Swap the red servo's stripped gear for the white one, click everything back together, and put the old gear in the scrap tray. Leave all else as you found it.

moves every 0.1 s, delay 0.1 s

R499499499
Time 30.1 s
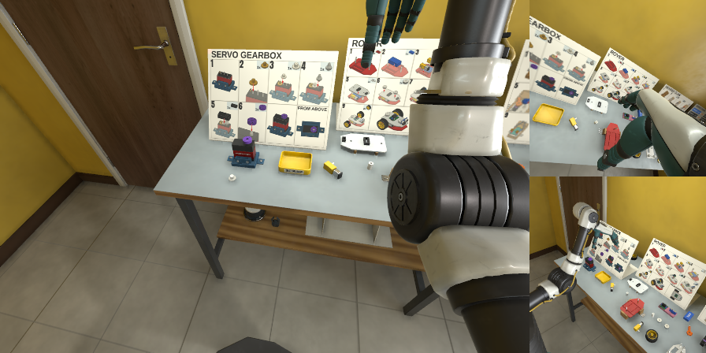C546 R546539363500600500545500589096t515488623i521606624m504606625r487607622l472604602e546551290 E527540

E491500
E467498
E434497
E402495
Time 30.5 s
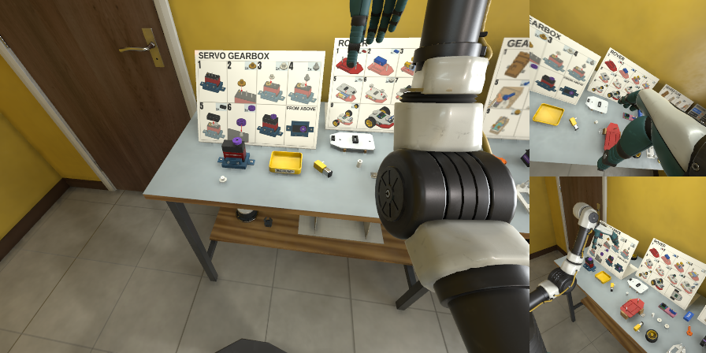C546 R536539366500600500539500592096t515488623i521606624m504606625r487607622l472604602e542551293 E523540

E379494
R499498499 E372494
E379494
E403495
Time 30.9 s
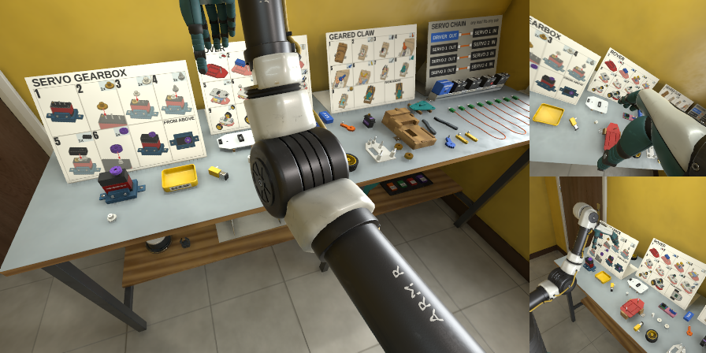C546 R466539365500600500489500599096t515488623i521606624m504606625r487607622l472604602e506551304 E494539

E437497
hold
hold
hold
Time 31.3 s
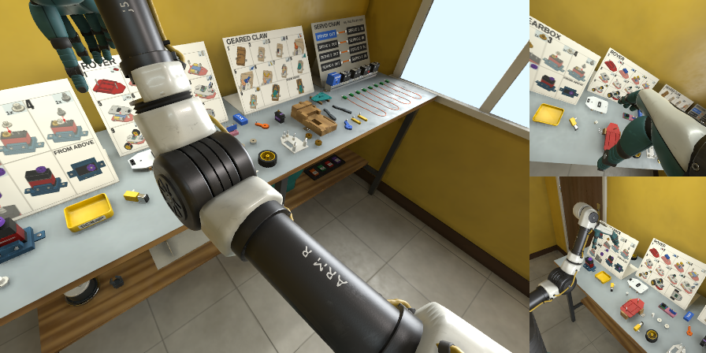C544 R430539350500600500463500593096t515488623i521606624m504606625r487607622l472604602e485552302 E478538

hold
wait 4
Ri501500500m501500500r500484501l500495502
Ri502500500r500456492l502471507
Ri502500500m502500500r502439465l506443491
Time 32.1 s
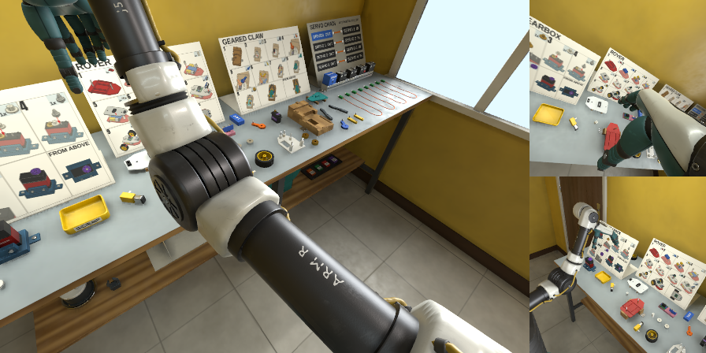C544 R429539350500600500462500593096t515488623i521606624m504606625r487602622l472603603e485552302 E478538

Rr503454448l507443463
Rl504469455
Rr501497482l500493469
Rl500500490
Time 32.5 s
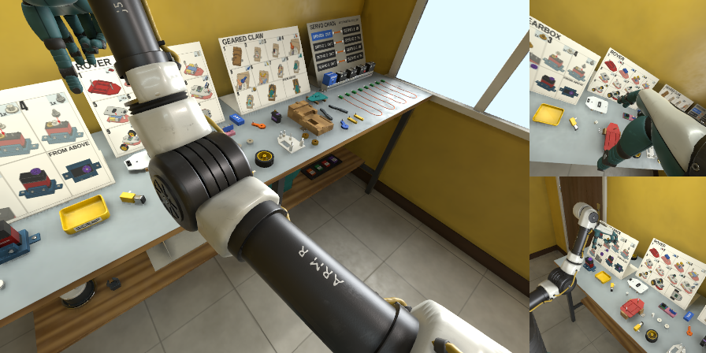C544 R429539350500600500462500593096t515488623i523606624m506606625r490539574l479538572e485552302 E478538

Rr500501496l501501495
Rr500501496
R500499501501501501500r500500498l501500498
R500500505502503501500r500500499
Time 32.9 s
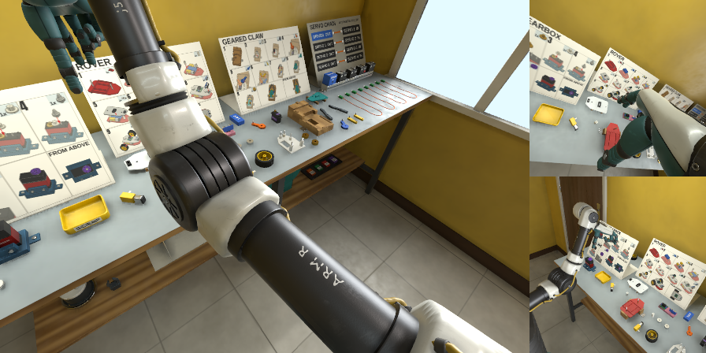C544 R429539349500600500462500593096t515488623i523606624m506606625r490540567l479539560e485552302 E478538

R500501510503505502500
R501501514504507503500
R502501518506509504500l500501500
R503502522507510505500
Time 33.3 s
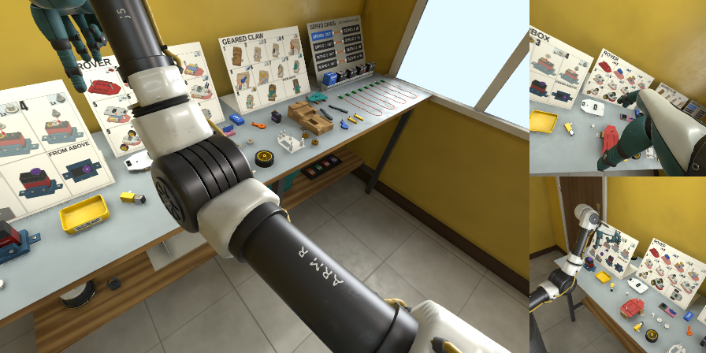C544 R429540354497600504469495595096t515488623i523606624m506606625r490540566l479538559e485553303 E478538

R504502525508511505500
R505502528510512505500
R507502531511513506500
R510501533513514507500
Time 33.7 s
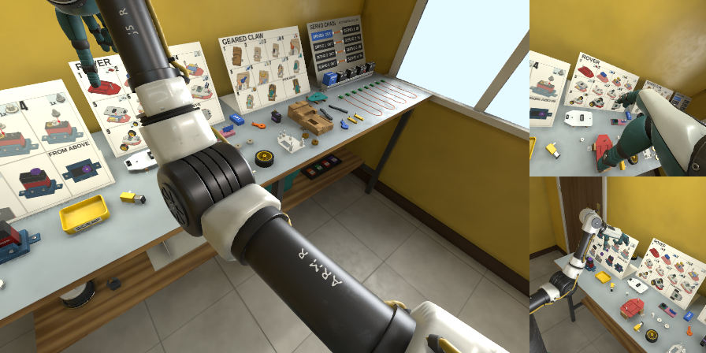C544 R431542366491598517486482597096t515488623i523606624m506606625r490540566l479539559e486557303 E478538

R512500535515515507500
R514500536516515507500
R517498536517514507500
R519497535519514506500
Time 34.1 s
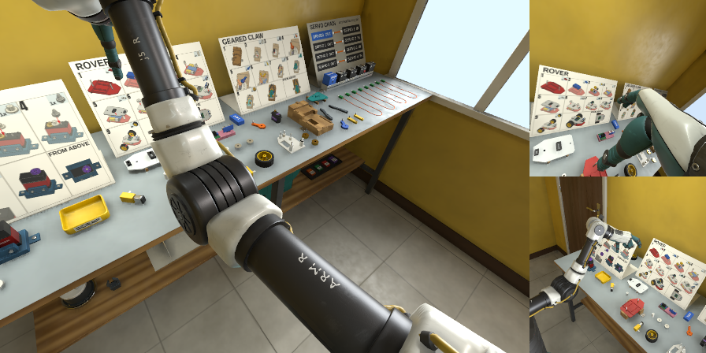C544 R436542383487591539509462592096t515488623i523606624m506606625r490540566l479539559e487562304 E478538

R521495533521513506500
R521494531523512505500
R522493529524510504500
R520491525524508503500
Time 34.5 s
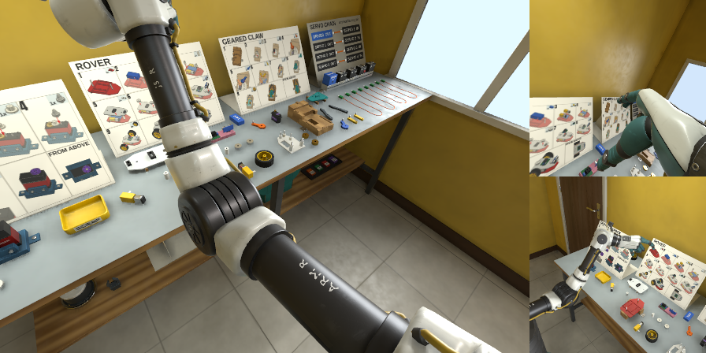C544 R445540399489574566530439573096t515488623i523606624m506606625r490540566l479539559e489570304 E478538

R518491520525506502500
R516491515525503500500
R512492510525500498500
R508492506525497496500
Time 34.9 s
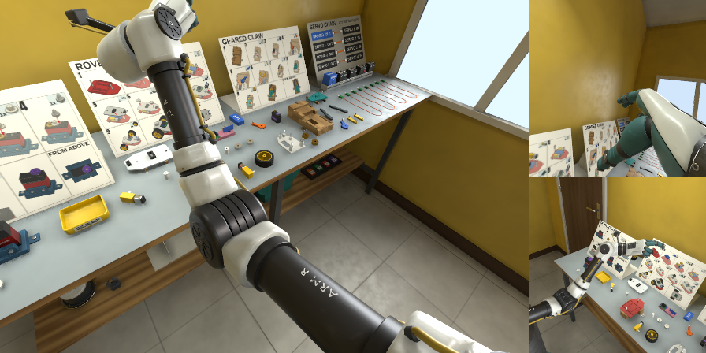C544 R453536410494545589538418544096t515488623i523606624m506606625r490540566l479539559e492579303 E478538

R503495502524494494500
R499497499522492492500
R495499496520489490500
R492501493518486489500
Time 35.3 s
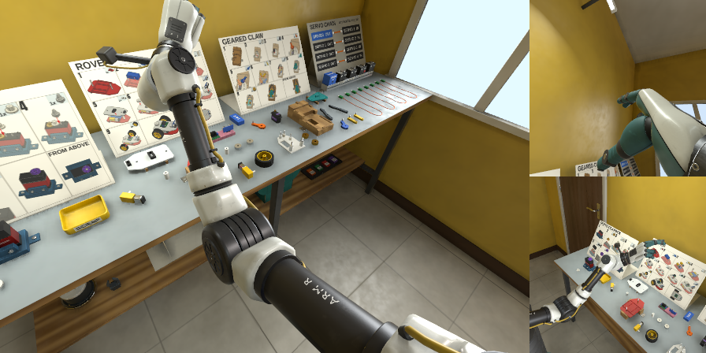C544 R455533412489512599528405515096t515488623i523606624m506606625r490540566l479539559e495588301 E478538

R489505492515484487500
R488509492511483485500
R489513492507482483500e513511502
R492516492503482483500
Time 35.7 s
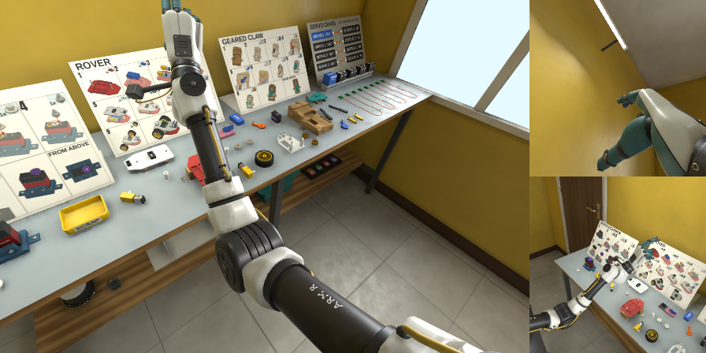C544 R449535410467495594508400498096t515488623i523606624m506606625r490540566l479539559e500594301 E478538

R495521494498483482500
R500525497494485481500
R506528500490488481500
R513531503486491481500
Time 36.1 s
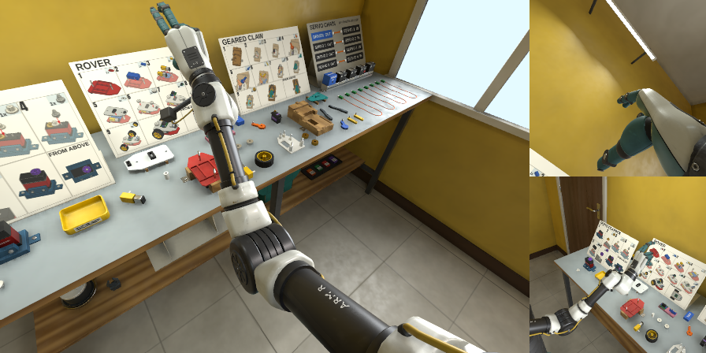C544 R446545408445509583481402498096t515488623i523606624m506606625r490540566l479539559e506598302 E478538

R520531506482495482500
R527531507480500484500
R532529507479504486500
R537529506477508487500
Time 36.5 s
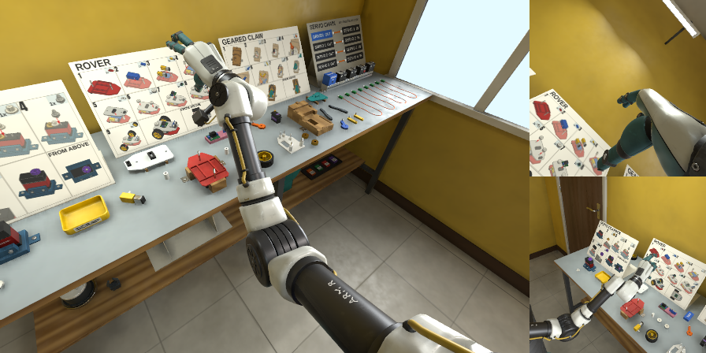C544 R455561411445543572456412519096t515488623i523606624m506606625r490540566l479539559e512599305 E478538

R541525505478511489500
R544522504479513491500
R546520502480516492500
R547516500481518493500
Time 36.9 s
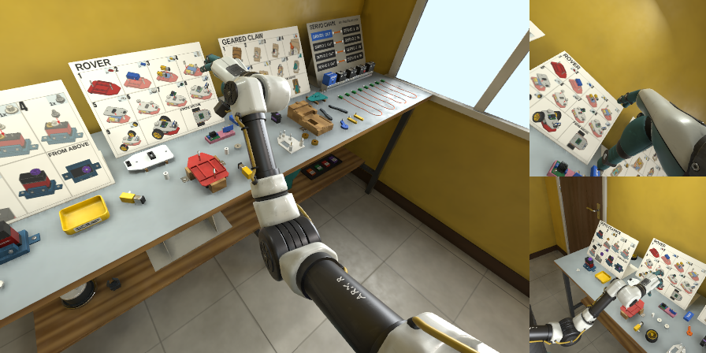C544 R474575413465573559448432552096t515488623i523606624m506606625r490540566l479539559e518599308 E478538

R545512498483519495500
R543508497486519497500
R540507495487519498500
R537505494489518498500
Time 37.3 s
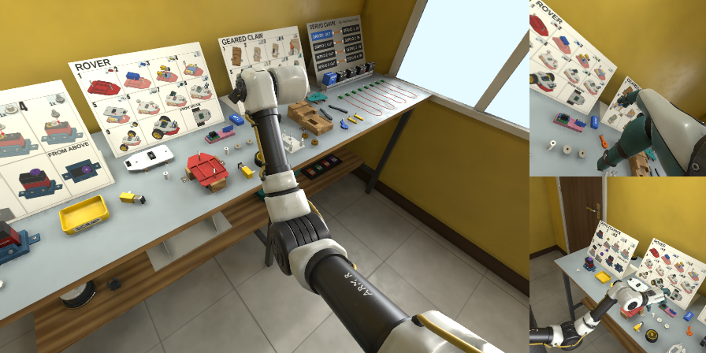C544 R495582413485588545463453580096t515488623i523606624m506606625r490540566l479539559e522598310 E478538

R533502493491517498500
R529501492493516499500
R525500492494514499500
R521500493495512499500
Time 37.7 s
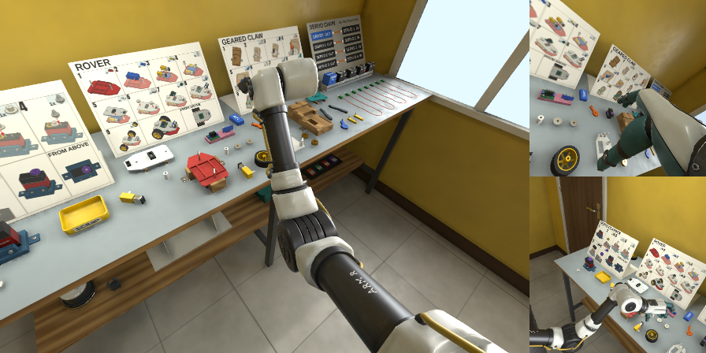C544 R510585410496594534485466593096t515488623i523606624m506606625r490540566l479539559e525598311 E478538

R516498495496510500500
R512498495497507500500
R507498496499504499500
R503498498500502499500
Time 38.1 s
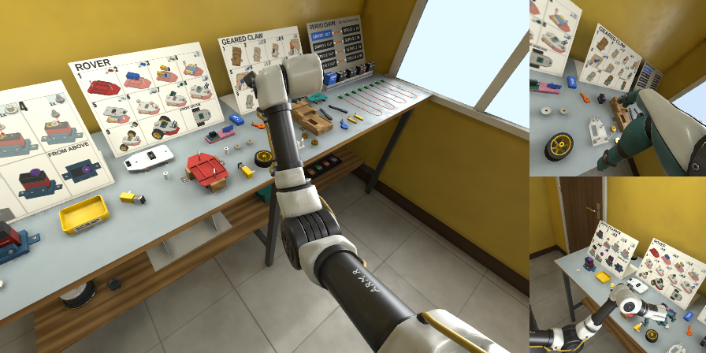C544 R518585408501596528499472596096t515488623i523606624m506606625r490540566l479539559e527597311 E478538

R500498499500501500500
hold
R499498498
hold
B499502503
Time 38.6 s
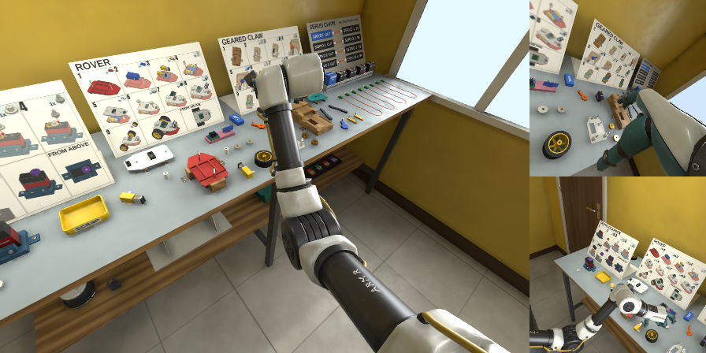C544 R519585408502596528501472596096t515488623i523606624m506606625r490540566l479539559e527598311 E478538

B497509511
B495519523
B491529536
B488538547
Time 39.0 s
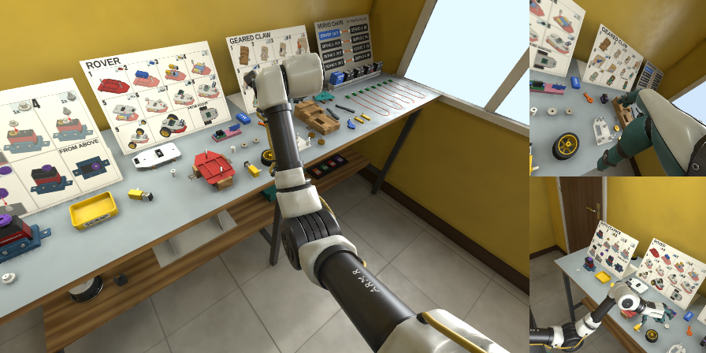C544 R518585407502596528501472596096t515488623i523606624m506606625r490540566l479539559e524598310 E478538

B486544555
B483550563
B481555570
B480557573
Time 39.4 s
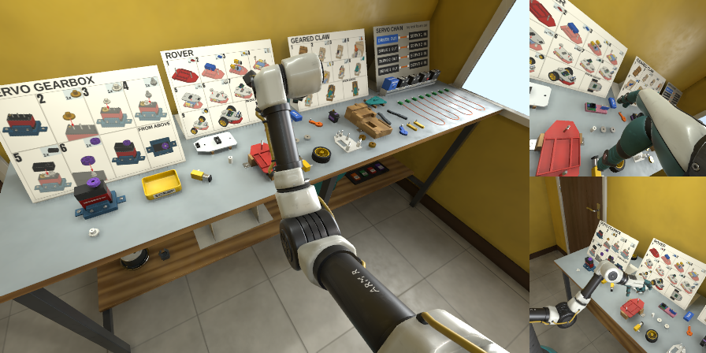C544 R519585407502596528501472596096t515488623i523606624m506606625r490540566l479539559e526597310 E478538

B479557573
B480556571
B482554568
B483550563
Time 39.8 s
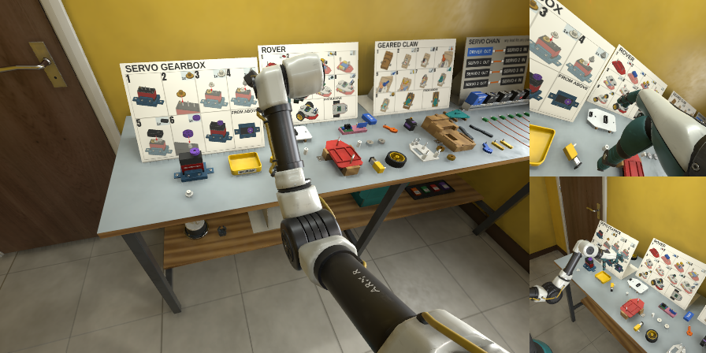C544 R519585407502596528501472596096t515488623i523606624m506606625r490540566l479539559e527598311 E478538

B485543555
B488536546
B491528535
B494519523
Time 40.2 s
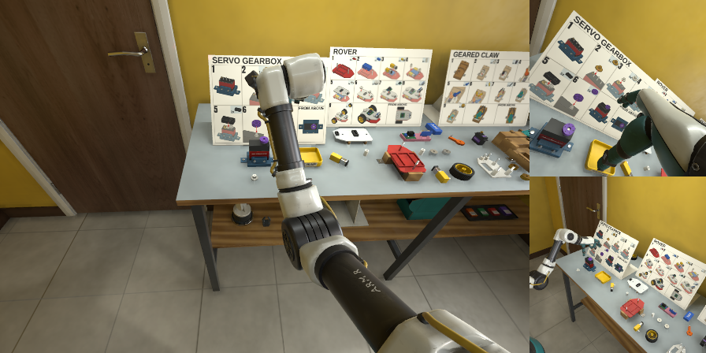C544 R520585408503596528501472596096t515488623i523606624m506606625r490540566l479539559e528598312 E478538

B498508511
hold
hold
hold
